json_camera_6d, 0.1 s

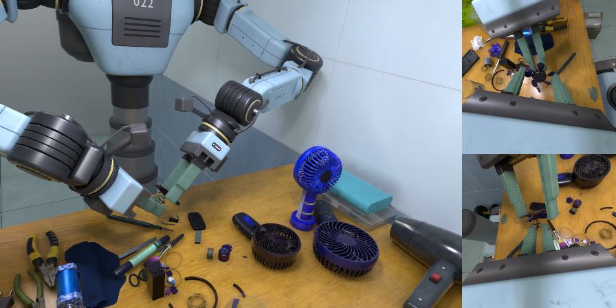R -135 91 548, 44 48 76, 68 38 -63, 12. L -109 67 560, -60 79 -17, -37 -9 92, 53. Camera 405, 12 -90 -42
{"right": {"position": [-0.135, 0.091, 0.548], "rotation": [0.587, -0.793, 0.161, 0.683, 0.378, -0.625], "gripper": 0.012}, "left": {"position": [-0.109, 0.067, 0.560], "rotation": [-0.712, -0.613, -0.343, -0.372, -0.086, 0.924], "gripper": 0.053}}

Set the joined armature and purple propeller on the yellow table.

{"right": {"position": [-0.136, 0.090, 0.546], "rotation": [0.586, -0.794, 0.165, 0.684, 0.374, -0.626], "gripper": 0.018}, "left": {"position": [-0.109, 0.067, 0.560], "rotation": [-0.711, -0.613, -0.344, -0.373, -0.086, 0.924], "gripper": 0.043}}
